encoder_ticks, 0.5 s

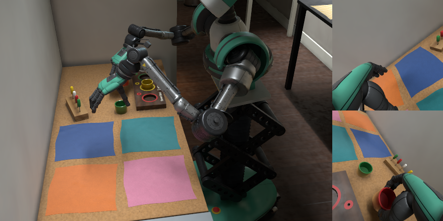R joints 37 50 -27 122 55 -78 11, 484 -168 902, 1 0 -100, 84 54 0, 49, tips 15 14 124, 24 78 125, 6 79 125, -10 43 56, -22 42 51. L joints 58 49 -25 113 50 -98 34, 540 254 1026, 0 0 -100, -100 0 0, 96, tips 15 12 123, 21 -106 124, 4 -106 125, -12 -107 122, -28 -104 102. Torso joints 221. Base. Camera 500 1403 1763, -11 -82 -56, -99 15 -1
2469,2614,1746,3438,2673,1164,2179,49,15,14,124,24,78,125,6,79,125,-10,43,56,-22,42,51,2711,2600,1764,3330,2616,928,2429,96,15,12,123,21,-106,124,4,-106,125,-12,-107,122,-28,-104,102,221,0,0,2048

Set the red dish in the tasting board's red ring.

2424,2627,1718,3592,2711,1150,2158,34,16,29,122,23,71,124,6,71,123,-11,42,56,-21,42,50,2710,2600,1764,3330,2615,929,2429,96,15,12,123,21,-106,124,4,-106,125,-12,-107,122,-28,-104,102,222,0,0,2048
